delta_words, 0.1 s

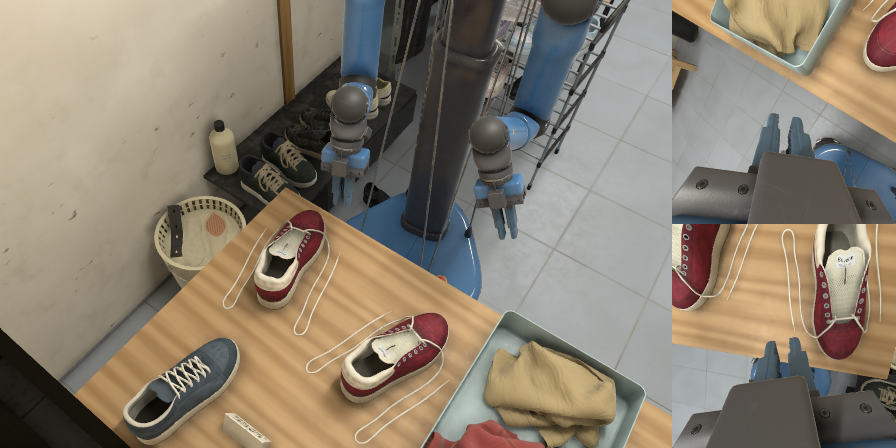R 33 1019 812, -4 93 -36, -95 8 32, 14. L 388 1016 724, 31 82 -48, -87 45 21, 14. Base. Camera 2039, 1 81 59, 100 -2 0

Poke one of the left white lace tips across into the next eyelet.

R right 0 L right 0 B499492499
